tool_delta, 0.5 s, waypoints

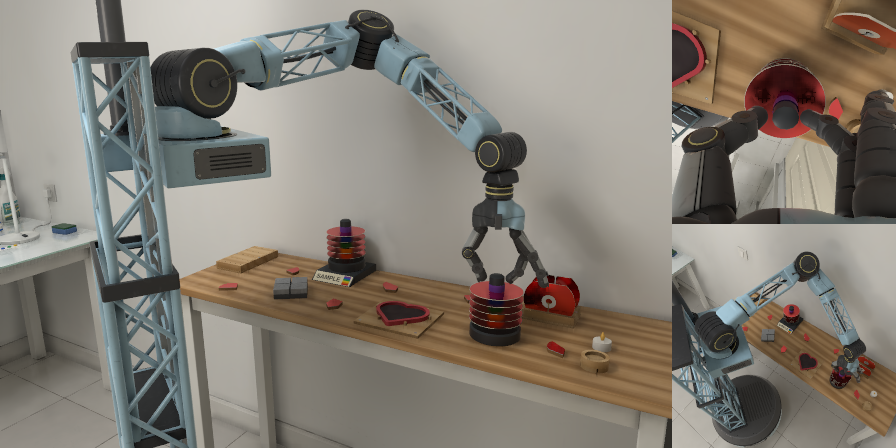R 352 449 1223, 1 100 0, 96 0 -26, 40, tips 0 -32 176, 30 103 173, 0 31 178, -30 100 174. Camera 1403, -1 25 97, 100 3 0

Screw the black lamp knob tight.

R500500501500500413501t500499500i500518486m500500500r500523484
